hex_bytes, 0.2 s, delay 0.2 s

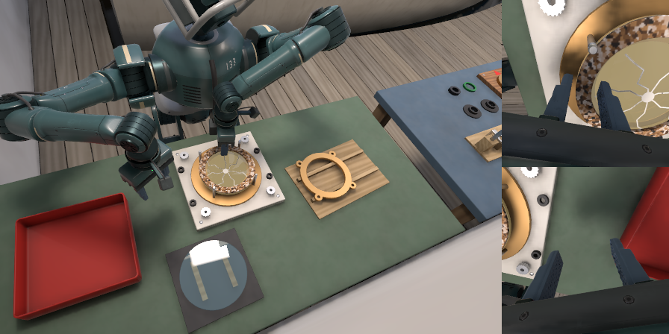R -165 656 347, -1 100 0, -60 0 -80, 60. L -1 736 538, -1 100 -1, 13 -1 -99, 32. Base. Camera 1652, 10 84 53, 99 -11 0

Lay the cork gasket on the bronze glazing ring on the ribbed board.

80080080080080080074B800800800800800800B5B800800800
